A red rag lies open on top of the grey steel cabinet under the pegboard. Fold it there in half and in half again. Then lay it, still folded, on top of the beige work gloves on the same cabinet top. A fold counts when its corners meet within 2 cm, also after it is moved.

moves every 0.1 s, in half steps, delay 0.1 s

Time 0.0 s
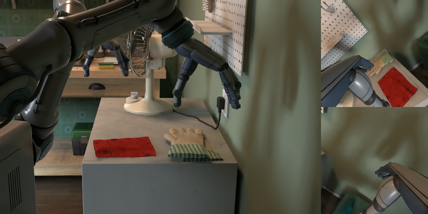C516 R523554469499600500600501504093t515490622i521603619m504605623r487605619l472601598e441531406 L460561573500600501400500495093t515510622i521397619m504395623r487394619l472398598e450525493

hold
R500496500 L500496500
R500486500e500486500 L500486500e500486500
R500474500e500472500 L500474500e500472500
R500462500e500462500 L500464500e500462500
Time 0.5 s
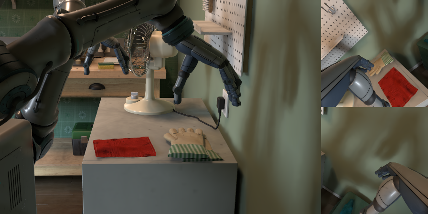C516 R523551469499600500600501504093t515490622i521603619m504605623r487605619l472601598e441529406 L460558574500600501400500495093t515510622i521397619m504395623r487394619l472398598e450522493

R500454500e500460503 L500454500e499458502
R500448500e499458504 L500446500e497456500
R500454500e500458503 L500454500e497458500
R500458500e500458500 L500458500e500458500
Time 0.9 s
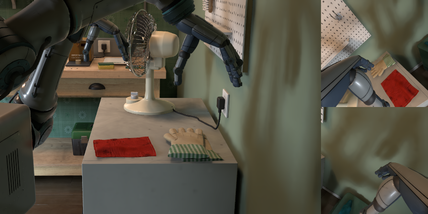C516 R523541469499600500600501504093t515490622i521603619m504605623r487605619l472601598e441519407 L460547573500600501400500495093t515510622i521397619m504395623r487394619l472398598e449513493

R500460500e500458500 L500460500e500458500
R500460500e500460500 L500460500e500460500
R500458500e500460500 L500460500e500460500
R500460500e500460500 L500460500e500460500
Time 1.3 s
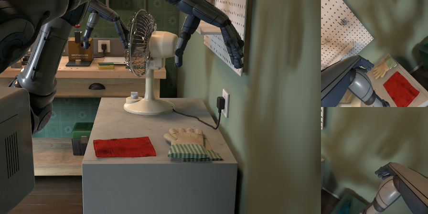C516 R523532469499600500600501504093t515490622i521603619m504605623r487605619l472601598e441511407 L460539573500600501400500495093t515510622i521397619m504395623r487394619l472398598e449504493

R500460500e500460500 L500460500e500460500
R500464500e501460498 L500464500e502460501
R500460500e501458498 L500462500e502460501
R500458500e500458500 L500458500e500458500
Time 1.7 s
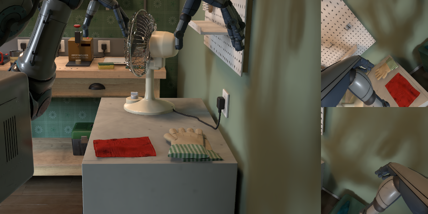C516 R523523469499600500600501504093t515490622i521603619m504605623r487605619l472601598e441502407 L460530573500600501400500495093t515510622i521397619m504395623r487394619l472398598e449495493

R500460500e500458500 L500460500e500458500
R500468500e501460496 L500468500e503460500
R500482500e501470493 L500482500e506472500
hold
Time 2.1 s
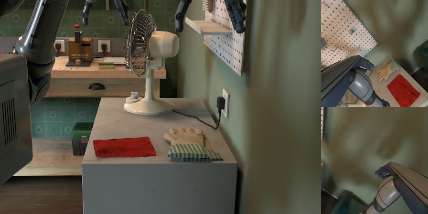C516 R523516469499600500600501504093t515490622i521603619m504605623r487605619l472601598e441493406 L460523573500600501400500495093t515510622i521397619m504395623r487394619l472398598e450487493

hold
L500498500
hold
hold
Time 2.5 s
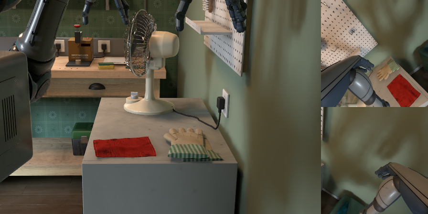C516 R523517469499600500600501504093t515490622i521603619m504605623r487605619l472601598e441493406 L460523573500600501400500495093t515510622i521397619m504395623r487394619l472398598e450487493

L500500500
L503506503499502502500
L510520506496504502500
L519538511495506503500e503496518
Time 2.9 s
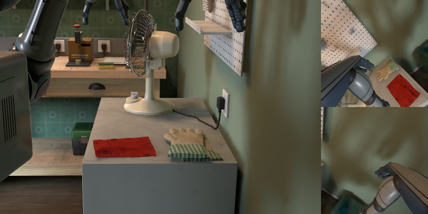C516 R523516469499600500600501504093t515490622i521603619m504605623r487605619l472601598e441493406 L461525574500600500400500497093t515510622i521397619m504395623r487394619l472398598e451487494

L529556515492510503500e502496525
L536574513489514504500e503496537
L545588509486518504500e505498544
L554604502483522504500e505498549
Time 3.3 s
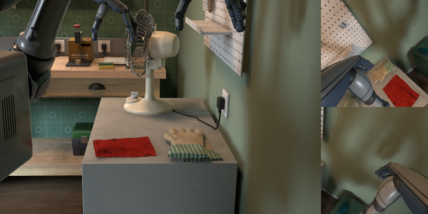C516 R523516469499600500600501504093t515490622i521603619m504605623r487605619l472601598e441493406 L468540576496600491400497507093t515510622i521397619m504395623r487394619l472398598e451486502

L562618490482524503500e504502556
L566622475480524499500e504504556
L572624456480524496500e503506561
L575622438477524493500e502508562
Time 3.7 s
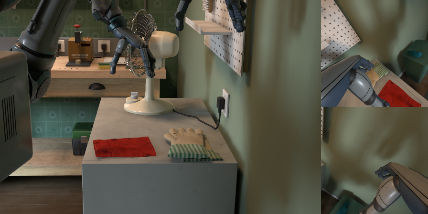C516 R523516469499600500600501504093t515490622i521603619m504605623r487605619l472601598e441493406 L483567571493597477403499526093t515510622i521397619m504395623r487394619l472398598e452487515

L579616418477526490500e501512567
L582604399476524488500e498514564
L579586384476522485500e497518561
L576564375478520483500e494520559
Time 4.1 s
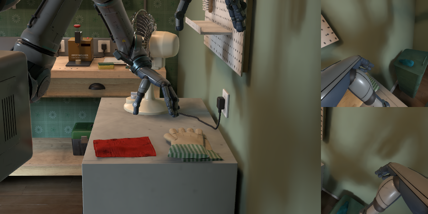C516 R523516469499600500600501504093t515490622i521603619m504605623r487605619l472601598e441493406 L500590549494592460410513543093t515510622i521397619m504395623r487394619l472398598e453491529

L571540371479516482500e494520556
L564522368477514480500e494520553
L555504375479512482500e494522547
L547490385480510483500e493522542
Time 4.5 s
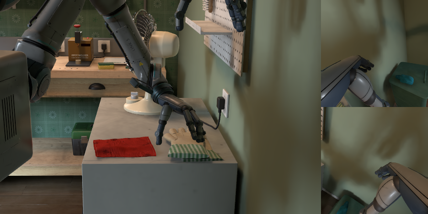C516 R523516469499600500600501504093t515490622i521603619m504605623r487605619l472601598e441493406 L515595520500584446419531549093t515510622i521397619m504395623r487394619l472398598e452495540

L538480401483508486500e493518536
L529474414485506487500e492516530
L521474433488504490500e493514523
L515478452491502492500e496510517
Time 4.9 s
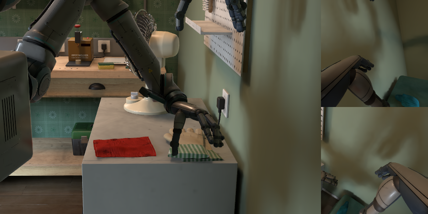C516 R523516469499600500600501504093t515490622i521603619m504605623r487605619l472601598e441493406 L522590501504578437425544549093t515510622i521397619m504395623r487394619l472398598e451499546

L511486469494502495500e497508513
L503494487e499504507
hold
hold
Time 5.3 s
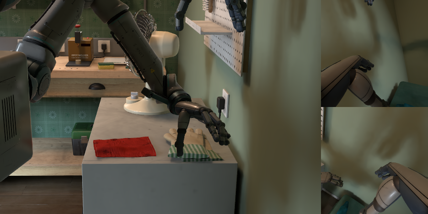C516 R523516469499600500600501504093t515490622i521603619m504605623r487605619l472601598e441493406 L523588497505576435426547549093t515510622i521397619m504395623r487394619l472398598e451500548

L500500500
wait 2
L501506493
L502512483500500497500
L502520473498502496500e510524519
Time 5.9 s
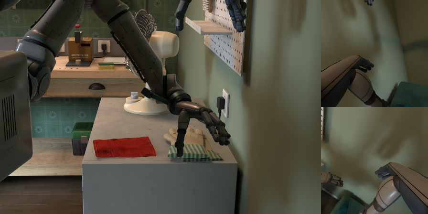C516 R523516469499600500600501504093t515490622i521603619m504605623r487605619l472601598e441493406 L523589496506576435426547549093t515510622i521397619m504395623r487394619l472398598e452501548

L502526464497502495500e513534527
L501530456497502492500e517542533
L499530449497500492500e517550536
L497530442497500492500e516560540
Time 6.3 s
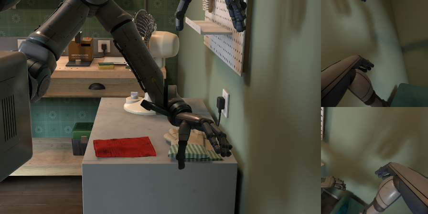C516 R523516469499600500600501504093t515490622i521603619m504605623r487605619l472601598e441493406 L524595487508574433430552549093t515510622i521397619m504395623r487394619l472398598e455510555

L497528439495498490500e513572543
L499522443496496489500e505574544
L499514449498494490500e498586546
L500506460501494490500e486588546
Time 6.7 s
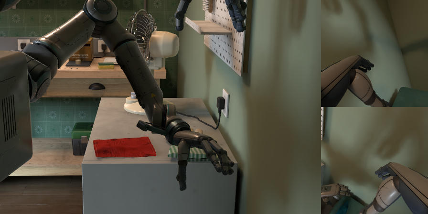C516 R523516469499600500600501504093t515490622i521603619m504605623r487605619l472601598e441493406 L524600474515572432432558546093t515510622i521397619m504395623r487394619l472398598e457527564

L501502474501492490500e475592544
L502496489502490491500e461596543
L503490505505490491500e449594538
R500498500 L506488524508492491500e443582533
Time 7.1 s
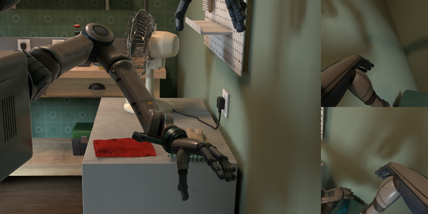C516 R523516469499600500600501504093t515490622i521603619m504605623r487605619l472601598e441494406 L524600469523572434434561543093t515510622i521397619m504395623r487394619l472398598e449547573

L504488541509492489500e431578525
Re503492497 L503488558512490489500e419570520
L497492571515490492500e416558515
L490498582517492493500e411546508
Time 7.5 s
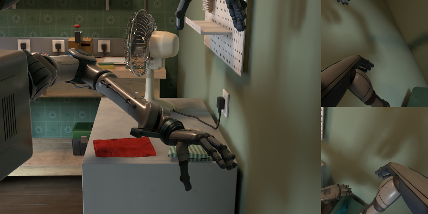C516 R523516469499600500600501504093t515490622i521603619m504605623r487605619l472601598e441493405 L525598480533575442435562544093t515510622i521397619m504395623r487394619l472398598e432562578

L485494588519494490500e408536502
L481494589521496491500e409526498
L475496590521496491500e418516490
L472496581521496491500e423508489
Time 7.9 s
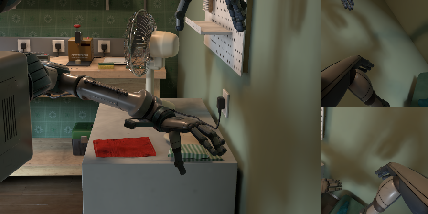C516 R523516469499600500600501504093t515490622i521603619m504605623r487605619l472601598e441493406 L522597500540580455437560550093t515510622i521397619m504395623r487394619l472398598e413568577

L470498575521498494500e428502488
L471498565520498496500e444498486
L474498554517500496500e452494488
L479500543513500498500
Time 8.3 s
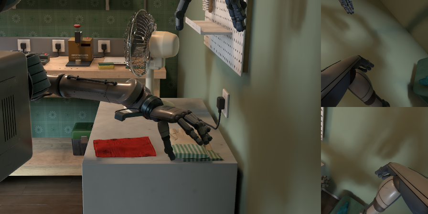C516 R523516469499600500600501504093t515490622i521603619m504605623r487605619l472601598e441493406 L515597516545583468439555557093t515510622i521397619m504395623r487394619l472398598e399568574

L485500529508500499500
L491500516506500500500
hold
hold
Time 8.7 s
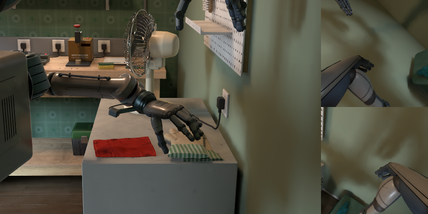C516 R523516469499600500600501504093t515490622i521603619m504605623r487605619l472601598e441493406 L512597521546585473440552561093t515510622i521397619m504395623r487394619l472398598e395568573

L500500500
hold
L497500503t500495500i500504501m500505500r500505500l500503502
L486498519502506504500t500488500i500511503m500512500r500512500l500508504
L472494539505512510500t500488500m500512500r500512500l500509504
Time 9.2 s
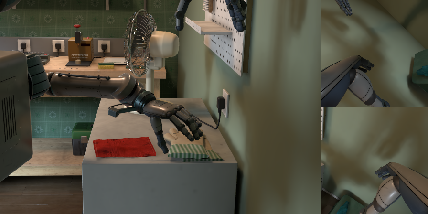C516 R523516469499600500600501504093t515490622i521603619m504605623r487605619l472601598e441493406 L512597522545585473440552561093t515507622i521399620m504398623r488397620l472400599e394569572

L455492559509518513500t500489500m500512500r500511500l500508504
L444492574513524516500t500488500i500511502m500512500r500511500l500506502
L439490580513528519500t500489500i500518501m500512500r500511500l500505502
L439492580513528519500m500512500r500511500l501507502
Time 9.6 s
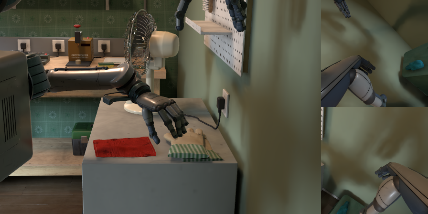C516 R523516469499600500600501504093t515490622i521603619m504605623r487605619l472601598e441493406 L501595536533591473445541573064t515492622i521412623m504414623r488413620l472410604e390567571

L438492581516528519500t500494500i500509500m500512500r500511500
L436492580517528517500t500495500i500508500m500511500r500512500l500507502
L436492580518528516500t500495500m500506500r500506500l500506502
L438492578518528516500t500493500i500505500m500504500r500505500l500507502
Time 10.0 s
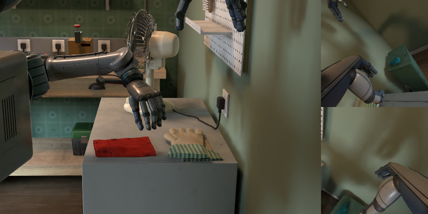C516 R523516469499600500600501504093t515490622i521603619m504605623r487605619l472601598e441493406 L487593553517596479458526587041t515484622i521427623m504428623r488427620l472418606e389561571

L439492577519528514500t500492500l500510501
L440494575518526513500t500502500i500502500l500507501
L448494566516522512500t501491498i500507499m500504499l500505500
L461496551513518509500t500496500i500500499m500500499
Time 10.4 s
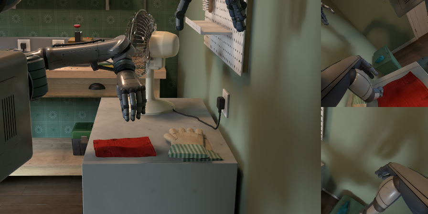C516 R523516469499600500600501504093t515490622i521603619m504605623r487605619l472601598e441493406 L473592570505599490474511596033t515479622i521431623m504431623r488430620l473427608e389554572

L478498529509512505500i500498500m500499500
hold
hold
L500500500
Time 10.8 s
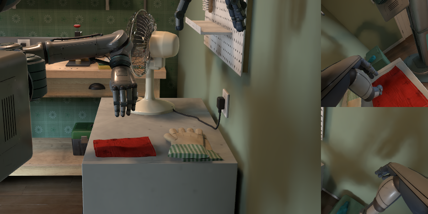C516 R523516469499600500600501504093t515490622i521603619m504605623r487605619l472601598e441493406 L469591575502600495481505598028t515474622i521431623m504431623r488430620l473429607e389552572

L501502498
L507510485
L515522471
L519532463
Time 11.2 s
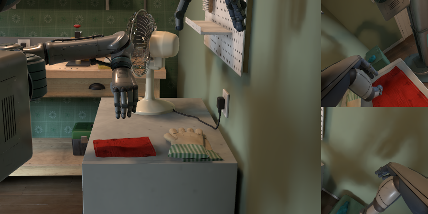C516 R523516469499600500600501504093t515490622i521603619m504605623r487605619l472601598e441493406 L470594572501600495481505598028t515474622i521431623m504431623r488430620l473429607e389554572

L519536463
L517540465
L515542468
L511546472
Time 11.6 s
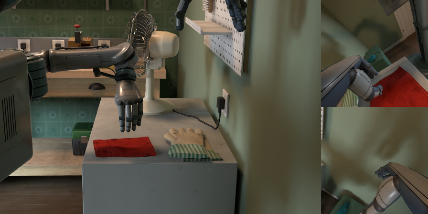C516 R523516469499600500600501504093t515490622i521603619m504605623r487605619l472601598e441493406 L474602565501600495481505598028t515474622i521431623m504431623r488430620l473429607e390557573

L510550477
L506550484
L504546490
L501540493
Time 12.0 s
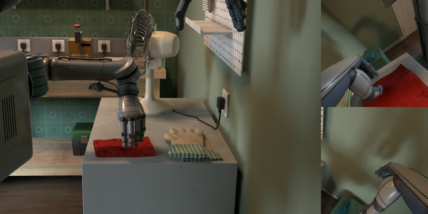C516 R523516469499600500600501504093t515490622i521603619m504605623r487605619l472601598e441493406 L475613561501600495481505598028t515474622i521431623m504431623r488430620l473429607e391560573

L500530497
L500516500
hold
hold
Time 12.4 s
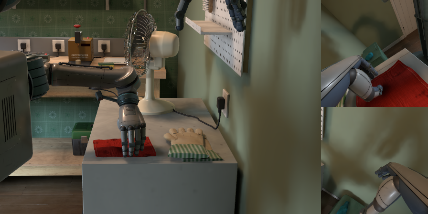C516 R523516469499600500600501504093t515490622i521603619m504605623r487605619l472601598e441493406 L475617560501600495481505598028t515474622i521431623m504431623r488430620l473429607e391562573

L500504500
L500508500
L500508500
hold
L500506500
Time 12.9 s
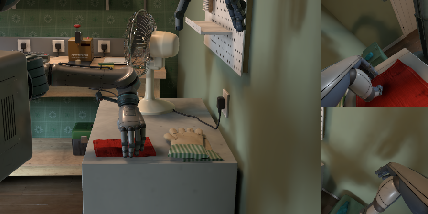C516 R523516469499600500600501504093t515490622i521603619m504605623r487605619l472601598e441493406 L475618560502600495481505598028t515474622i521431623m504431623r488430620l473429607e391562573

Lt500501500
L501506498
L502506489e498506499
L503504479e497510497
L504504471
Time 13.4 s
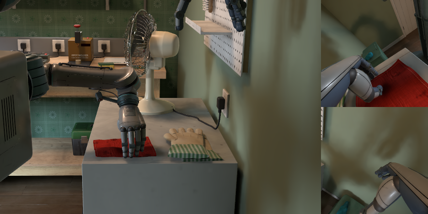C516 R523516469499600500600501504093t515490622i521603619m504605623r487605619l472601598e441493406 L476618559502600496481505598029t515475622i521431623m504431623r488430620l473429607e391563572

L505506470
L505506470t500499500
L505504470
L506506468
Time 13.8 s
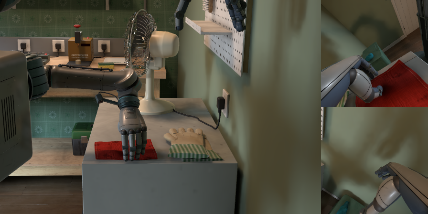C516 R523516469499600500600501504093t515490622i521603619m504605623r487605619l472601598e441493406 L477618552501600496481505598029t515475622i521431623m504431623r488430620l473429607e391563573

L508506467
L506504466
L508506467499500502500t500498501
L505506476507500504500
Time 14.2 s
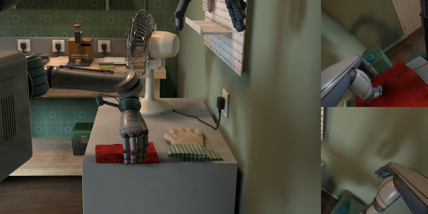C516 R523516469499600500600501504093t515490622i521603619m504605623r487605619l472601598e441493406 L478618546501600496481504598029t515475622i521431623m504431623r488430620l473429607e393563573

L503508487517500504500t501498501
L502510489526500504500
L502512489532500506500
L502512489536500507500
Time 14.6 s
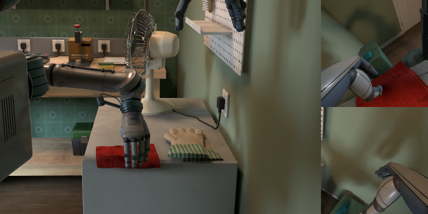C516 R523516469499600500600501504093t515490622i521603619m504605623r487605619l472601598e441493406 L479619543498599511481489598029t514475623i521431623m504431623r488430620l473429607e396559575

L502512491536500507500t501497499
L501512493534500506500
L501512493534500506500
L502510494536500507500t501497499
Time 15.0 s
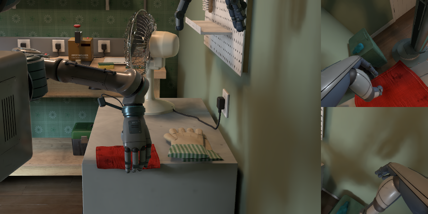C516 R523516469499600500600501504093t515490622i521603619m504605623r487605619l472601598e441493406 L479620542493592537482462591029t515475622i521431623m504431623r488430620l473429607e404555577

L502512494537500506500t501497499
L501512496537500506500
L500510497536500507500
L500512497536500507500
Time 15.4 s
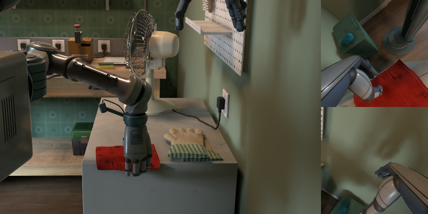C516 R523516469499600500600501504093t515490622i521603619m504605623r487605619l472601598e441493406 L479622542488578562485437576029t515474622i521431623m504431623r488430620l473429607e417552579

L498512499533500508500
L500510500529500506500
L502506501521500503500
L500504500511500502500t500497500
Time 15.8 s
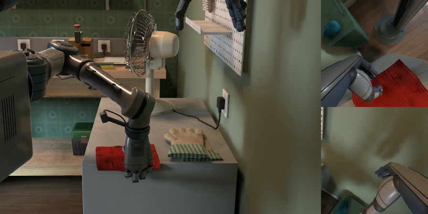C516 R523516469499600500600501504093t515490622i521603619m504605623r487605619l472601598e441493406 L479623543485560578489420559029t516475622i521431623m504431623r488430620l473429607e430552579

hold
hold
L499502502500500500500t500496499
hold
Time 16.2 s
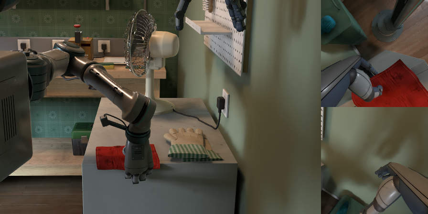C516 R523516469499600500600501504093t515490622i521603619m504605623r487605619l472601598e441493406 L479623543485557581489418556028t515474622i521431623m504431623r488430620l473429607e431552579

Lt500493500i500506500m500505500r500506500l500507500
L500498500t500499500
L500494500i500507499m500505500r500507500
L502492501t500501499i500506499m500505500r500506500l500504500
L502490501t500501500m500505500r500506500l500503500
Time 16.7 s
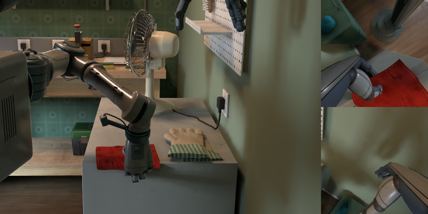C516 R523516469499600500600501504093t515490622i521603619m504605623r487605619l472601598e441493406 L479623543485557581489418556021t515473622i521438623m504436623r488437620l473436607e430552579

L500490500m500505500r500506500l500504500
L498492499i500501500m500505500r500506499
L500494500i500503499m500505500r500506499l500503500
L501494498i500504499m500505500r500506500l500503500
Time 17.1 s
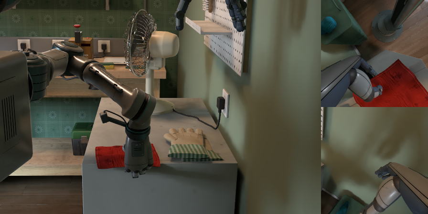C516 R523516469499600500600501504093t515490622i521603619m504605623r487605619l472601598e441493406 L479621543485557580489418556018t515474622i521441622m504442623r488445619l473440607e430552579

Lm500505500l500503500
L500498500i500498501m500505500r500505500l500503500
Lm500505500l500504500
L499496502i500502500m500505500l500504499
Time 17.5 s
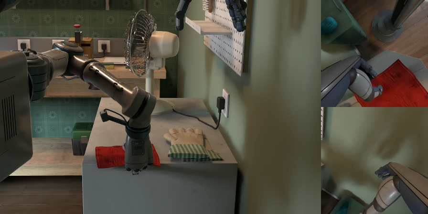C516 R523516469499600500600501504093t515490622i521603619m504605623r487605619l472601598e441493406 L479620543485557580489418556013t515474622i521443622m504449623r487451620l473443607e430552579

L499484504491500498500i500504499l500505499
L498470509483500496500i500505499m500501500l500504499
L497462516474500496500i500505499l500503499
L496458520470500495500i500505499
